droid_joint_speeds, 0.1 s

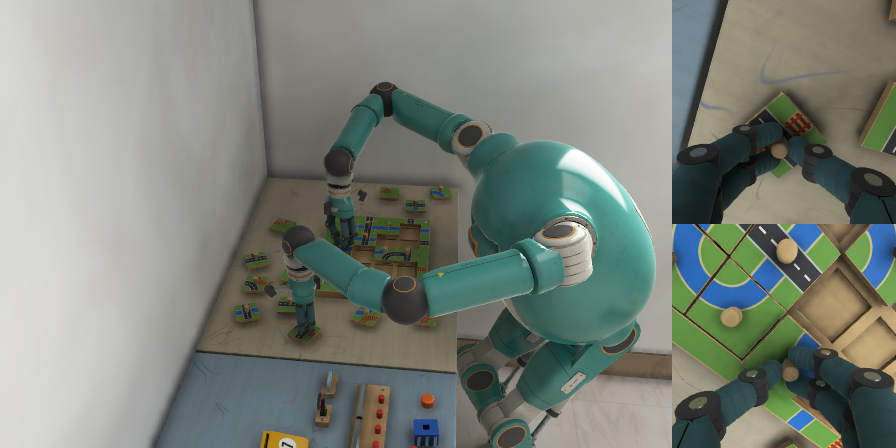R joints 87 88 -61 124 90 -79 -59, 434 -276 40, 1 4 -100, -44 90 3, 2, tips 0 -9 146, 12 11 147, -12 9 147. L joints 109 31 -71 70 -98 90 -28, 581 3 25, 0 0 -100, 0 -100 0, 3, tips 0 11 145, 12 -10 146, -12 -10 146. Torso joints 356. Base. Camera 755 1311 1199, -16 -81 -56, -98 21 -2

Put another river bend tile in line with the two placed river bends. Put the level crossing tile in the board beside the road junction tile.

[-0.04, -0.02, -0.02, -0.01, -0.05, 0.04, 0.00, 1.00, 0.000, 0.000, 0.000, 0.000, 0.000, 0.000, 0.000, 0.000, 0.000, 0.00, 0.00, 0.00, 0.00, 0.00, 0.00, 0.00, 1.00, 0.000, 0.000, 0.000, 0.000, 0.000, 0.000, 0.000, 0.000, 0.000, 0.000, 0.000, 0.000, 0.00]
